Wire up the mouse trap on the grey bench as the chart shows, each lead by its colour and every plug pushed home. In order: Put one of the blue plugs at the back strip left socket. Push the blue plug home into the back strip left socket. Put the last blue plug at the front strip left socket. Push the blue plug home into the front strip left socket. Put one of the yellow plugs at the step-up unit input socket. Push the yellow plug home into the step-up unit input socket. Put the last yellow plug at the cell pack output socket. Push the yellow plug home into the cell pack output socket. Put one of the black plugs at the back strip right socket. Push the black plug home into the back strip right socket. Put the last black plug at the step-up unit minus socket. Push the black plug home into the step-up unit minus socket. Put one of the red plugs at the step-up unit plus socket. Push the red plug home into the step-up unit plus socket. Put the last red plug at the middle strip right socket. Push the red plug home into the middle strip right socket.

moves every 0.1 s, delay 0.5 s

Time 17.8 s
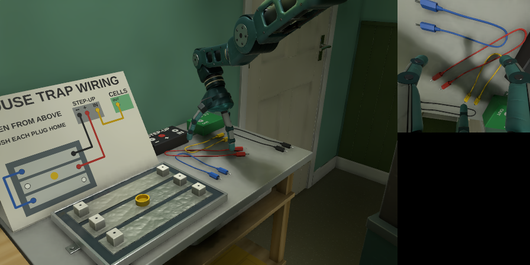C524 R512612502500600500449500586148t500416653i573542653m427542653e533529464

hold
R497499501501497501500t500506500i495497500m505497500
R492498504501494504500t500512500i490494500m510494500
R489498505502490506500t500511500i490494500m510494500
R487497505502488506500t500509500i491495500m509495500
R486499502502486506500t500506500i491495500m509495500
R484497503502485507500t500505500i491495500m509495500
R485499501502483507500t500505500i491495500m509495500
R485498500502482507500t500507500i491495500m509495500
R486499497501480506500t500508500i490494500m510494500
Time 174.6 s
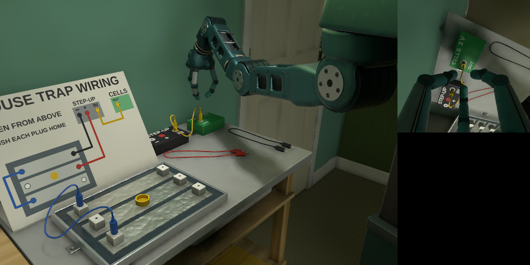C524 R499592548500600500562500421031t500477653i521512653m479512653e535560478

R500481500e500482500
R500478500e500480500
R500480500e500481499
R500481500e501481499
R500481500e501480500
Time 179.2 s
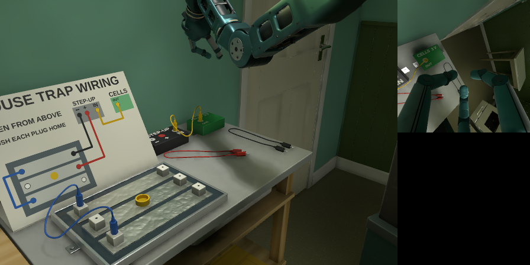C524 R512555541546575547589459480031t500477653i521512653m479512653e531538462

R512513492501476481500
R513513492500476480500
R513513493500476481500
R512513493499476481500
R512513493499475481500
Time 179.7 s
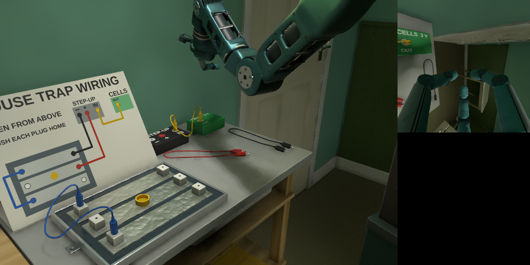C524 R518562538543556571571431511031t500477653i521512653m479512653e536552452

R513512493498475482500
R513512492497475482500
R513512493497475482500
R513512493497475482500
R512511494496475482500
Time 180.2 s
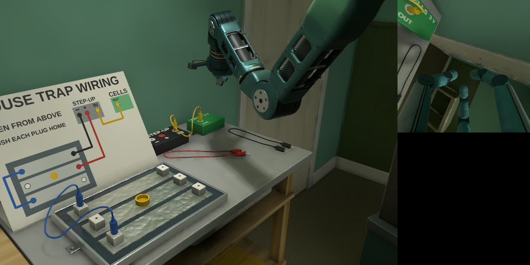C524 R524568534525543587534412533031t500477653i521512653m479512653e544563442

R512512494495475482500
R512512494495475483500
R513512493494475483500
R512511494494475483500
R512511494493475483500
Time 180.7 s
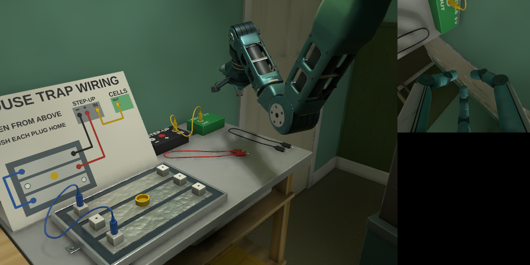C524 R530574531497542591487410541031t500477653i521512653m479512653e553568434

R512511494492475484500
R512511494492475484500
R511511495492475484500
R511511495491475484500
R511511495490475484500
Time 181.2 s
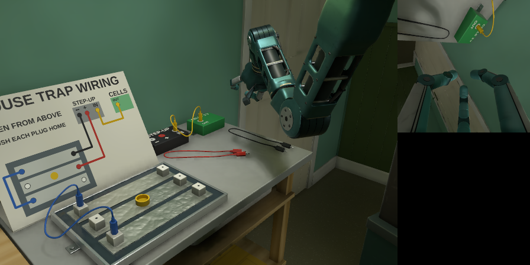C524 R536581527473554579443424532031t500477653i521512653m479512653e558570433

R511511495490475484500
R511511494490475485500
R510511494489476485500
R510511495489476485500
R510511495488475485500
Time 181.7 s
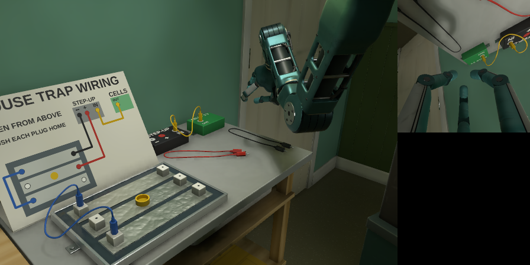C524 R542587524461574555415448508031t500477653i521512653m479512653e561568437

R510512495487475486500
R510512495487476486500
R509511495487476486500
R509511495487476486500
R509512495486476487500
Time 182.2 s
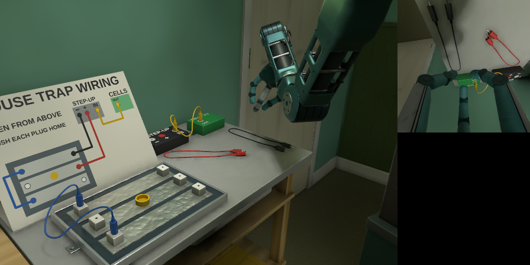C524 R547593520466591523407472475031t500477653i521512653m479512653e561565444

R509513495485477487500
R509513495485477487500
R508513495485477487500
R508514494484477488500
R507515495484477488500
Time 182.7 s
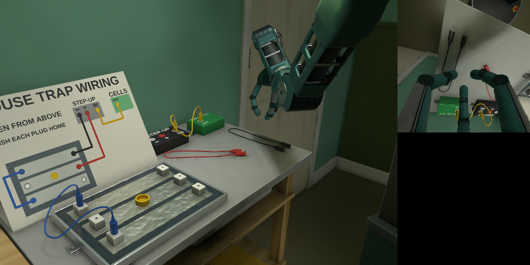C524 R553600517489599490421485441031t500477653i521512653m479512653e558560451

R507516495485478489500
R506516496486481490500
R504517496489486493500
R503517498494492496500
R502512498498496499500
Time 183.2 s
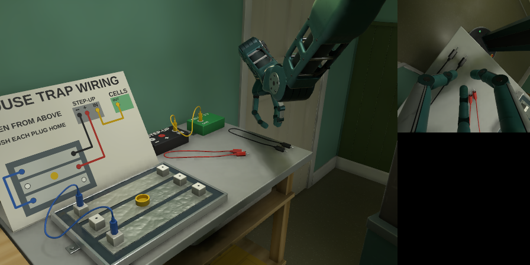C524 R559606514521591465447480418031t500477653i521512653m479512653e554556456

hold
R499500500500500500500
hold
hold
hold
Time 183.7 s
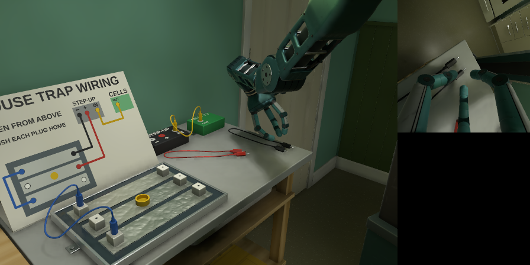C524 R563615511547577456468468411031t500477653i521512653m479512653e550551459

hold
R503507494500501500500
R505513490500503500500
R504516491
R501515497
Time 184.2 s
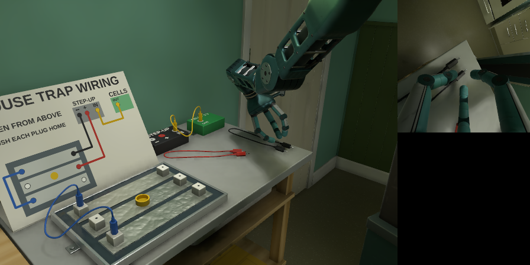C524 R563616511547576456469468410031t500477653i521512653m479512653e550551460

R500512500
R499508501
hold
hold
Rt500497501
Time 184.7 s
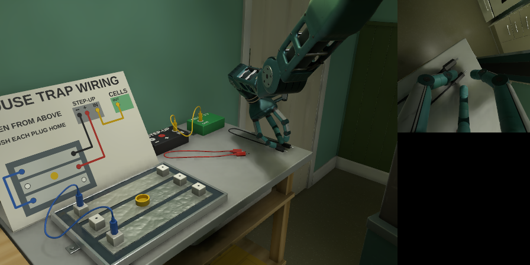C524 R564620509546576455467468411031t500477653i521512653m479512653e550553458

hold
Rt500501501i497498500m502499500
Rt500503501i495497500m504498500
Rt500503500
Rt500504500i495497499m504498500
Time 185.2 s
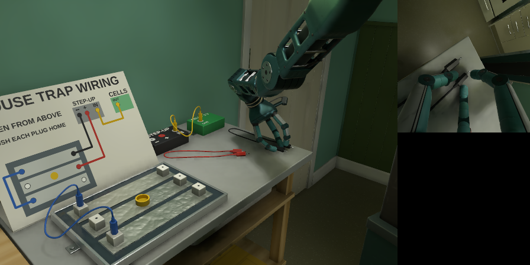C524 R564623509546576455467468411029t500479652i521512653m480511652e550551460

Rt500504500i495497499m504498500
Rt500503501i495497500
Rt500498501i496498500m499500500
Rt500499500i498499500m501500500
Rt500509496i489493493m513492493
Rt500519490i478487483m525486484
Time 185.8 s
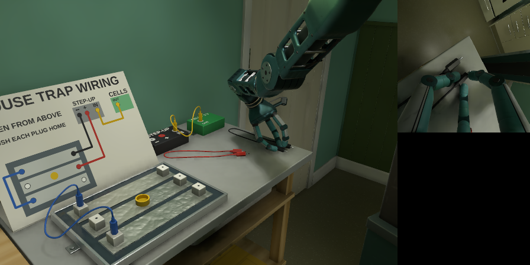C524 R564623509546576455467468411019t500484652i516509653m485509652e550551460

Rt500526484i472484476m532482475
Rt500521487i482489486m525485481
R501504500t500519488i487492491
Rt500520488m526484480
R500505499t500520487i486492490m527484478
